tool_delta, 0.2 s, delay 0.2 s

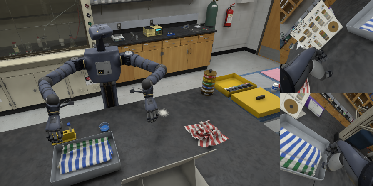R -491 737 742, 2 99 -10, 21 -10 -97, 29, tips 15 25 124, 21 69 126, 4 69 125, -12 69 122, -28 71 109. L 18 754 904, 0 100 -4, -15 4 99, 40, tips 15 -20 124, 21 -74 126, 4 -74 125, -13 -75 121, -28 -77 110. Base. Camera 899, -3 52 85, 100 5 0

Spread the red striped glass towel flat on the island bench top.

R500500500500500500501t500500500i500500500m500500501r500500500l500500500 L411513513498500492501t500500500i500500500m500501500r500500500l500500500 B500500500
